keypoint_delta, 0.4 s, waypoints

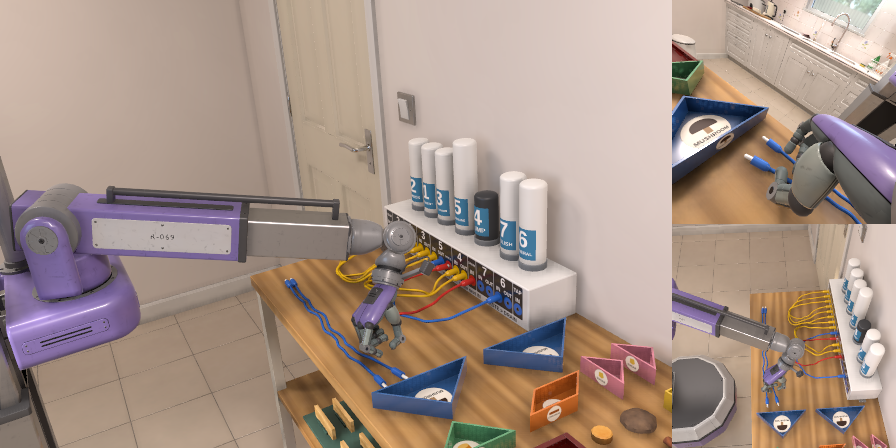R 20 730 1082, 17 96 -21, -79 0 -62, 7, tips 17 29 104, 18 66 105, 6 36 87, -9 31 78, -18 32 70. Base. Camera 767, -4 38 92, 99 11 0

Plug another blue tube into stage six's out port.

R516531485497500496503500502t500501500i500500500m500500500r500499499l500500500 B500500500
